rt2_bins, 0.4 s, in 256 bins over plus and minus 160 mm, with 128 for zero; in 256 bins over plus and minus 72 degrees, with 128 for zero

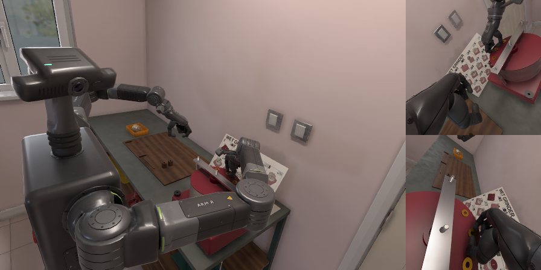R 579 22 234, 0 0 -100, 44 90 0, 7, tips 18 31 106, 18 62 108, 6 44 67, -10 40 59, -21 40 54. L 465 269 332, 0 0 -100, -89 46 0, 15, tips 17 -26 106, 17 -68 108, 6 -44 74, -10 -40 66, -21 -39 60. Base. Camera -46 -549 812, 56 71 -43, 80 -59 8

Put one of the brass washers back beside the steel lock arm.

0 126 128 162 128 128 128 248 128 128 128 128 128 128 128 129 126 127 129 127 128 129 127 128 128 128 128 128 128 214 128 128 128 128 128 128 128 128 128 128 128 128 128 128 128 128 128 128
